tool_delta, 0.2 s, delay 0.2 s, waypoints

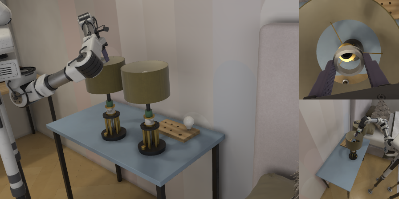R -275 331 1545, 21 93 29, 80 1 -60, 48. Base. Camera 802, -3 35 94, 100 8 0

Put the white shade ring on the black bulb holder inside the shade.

R480484587507485471490 B500500500
